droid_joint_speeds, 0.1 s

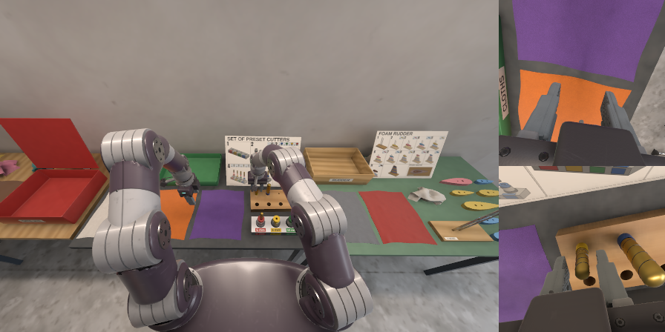R joints -18 52 21 66 0 40 18, 532 -40 87, 1 0 -100, 0 -100 0, 36. L joints 11 23 27 99 1 31 -102, 431 258 168, 0 -1 -100, -100 1 0, 52. Torso joints 783. Base. Head 0 48. Camera 22 1 838, 67 0 -74, 0 -100 0

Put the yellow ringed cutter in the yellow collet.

[0.00, 0.04, 0.01, -0.01, 0.00, -0.04, 0.00, 0.62, 0.00, 0.00, 0.00, 0.00, 0.00, 0.00, 0.00, 0.45, 0.000, 0.000, 0.000, 0.00, 0.00, 0.00]
